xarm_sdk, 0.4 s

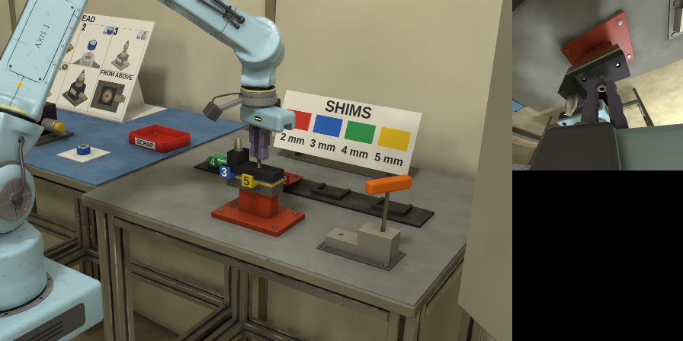R 475 -216 136, -1 -1 -100, -23 -97 2, 12. Base. Camera -461 -858 522, 77 53 -35, 57 -82 2
arm.set_servo_cartesian([475.2, -216.2, 135.6, 179.1, 0.4, -13.0])
arm.set_gripper_position(137)
base.move(0.0, 0.0, 0.0)

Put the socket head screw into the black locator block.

arm.set_servo_cartesian([475.4, -215.7, 124.8, 179.1, 0.4, -13.0])
arm.set_gripper_position(0)
base.move(0.0, -0.1, 0.0)
